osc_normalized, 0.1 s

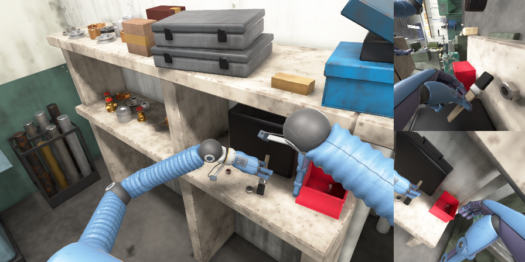R 632 -42 296, 0 0 -100, 100 0 0, 116, tips 15 -27 139, 23 111 142, 6 111 142, -11 111 137. L 771 185 88, 75 -15 -65, 4 98 -18, 15, tips 16 -27 145, 24 -58 142, 6 -55 142, -9 -36 57. Camera 98 -236 816, 54 63 -55, 71 -70 -10

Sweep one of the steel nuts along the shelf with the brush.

[0.000, -0.001, 0.000, 0.000, 0.000, 0.000, -1.00, 0.000, 0.000, 0.000, 0.000, 0.000, 0.000, 0.000, 0.000, 0.000, 0.000, 0.000, 0.000, -0.002, 0.002, -0.023, 0.021, 0.026, -0.058, 0.99, 0.000, 0.000, 0.000, 0.000, 0.000, 0.000, 0.000, 0.000, 0.000, 0.000, 0.000, 0.000]
